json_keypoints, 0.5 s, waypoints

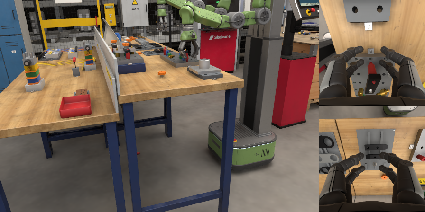R 529 -413 1069, 0 0 -100, 0 100 0, 36, tips 19 -26 146, 18 26 147, -18 26 147, -18 -26 146. L 547 200 948, -2 4 -100, 100 -5 -3, 39, tips 19 28 147, 18 -28 147, -18 -27 147, -18 27 147. Base. Camera 1121 1596 1225, -24 -90 -37, -96 27 -4
{"right": {"points": [529.4, -413.0, 1188.9, 529.3, -441.0, 1068.9, 529.2, -384.8, 1068.9], "thumb": [18.5, -25.9, 146.4], "index": [18.4, 26.4, 146.8], "middle": [-18.4, 25.7, 146.6], "ring": [-18.4, -25.7, 146.2]}, "left": {"points": [550.0, 194.9, 1068.3, 576.7, 198.4, 947.6, 517.4, 201.1, 949.2], "thumb": [18.6, 27.9, 146.9], "index": [18.4, -27.6, 146.9], "middle": [-18.4, -27.5, 146.6], "ring": [-18.4, 27.0, 146.6]}, "base": [0.0, 0.0, 0.000]}

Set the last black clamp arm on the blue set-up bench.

{"right": {"points": [529.3, -413.7, 1188.7, 529.1, -441.5, 1068.6, 529.1, -385.4, 1068.8], "thumb": [18.5, -25.7, 146.2], "index": [18.4, 26.0, 146.2], "middle": [-18.4, 25.6, 146.6], "ring": [-18.4, -26.0, 146.3]}, "left": {"points": [574.0, 168.7, 1096.7, 590.3, 187.2, 975.6, 532.4, 197.0, 983.8], "thumb": [18.6, 28.0, 146.9], "index": [18.4, -27.8, 146.8], "middle": [-18.4, -27.7, 146.1], "ring": [-18.4, 27.2, 146.4]}, "base": [0.0, 0.0, -0.001]}
